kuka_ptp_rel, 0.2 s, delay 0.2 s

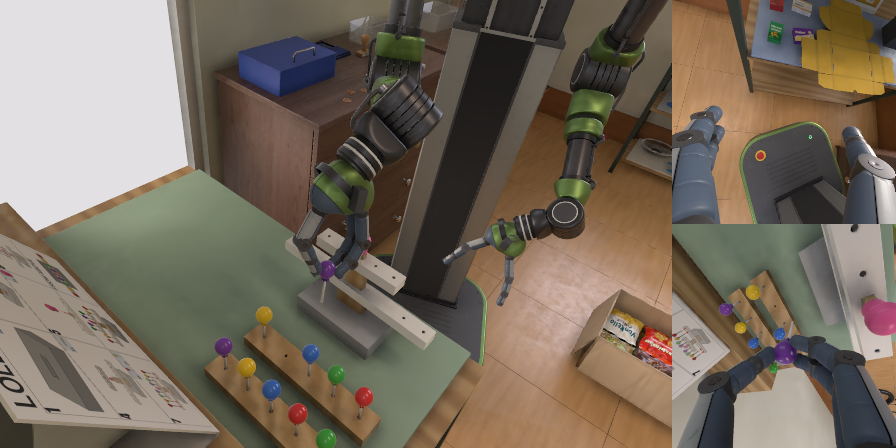R joints -11 9 103 -38 -73 -121, 619 -190 990, 31 -1 -95, -67 71 -23, 15, tips 0 -16 144, 12 15 147, -12 16 146. L joints 0 -30 85 65 -67 23, 255 83 705, 44 -33 -83, -38 -91 16, 126, tips 0 75 145, 12 -74 147, -12 -74 147. Torso joints 710. Base. Camera 1063 -89 1455, -74 -16 -65, -29 95 10

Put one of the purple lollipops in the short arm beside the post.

R: PTP_REL {A1 -3.61, A2 -1.28, A3 4.81, A4 -0.87, A5 -3.68, A6 -1.87}
R: GRIP(0.2)
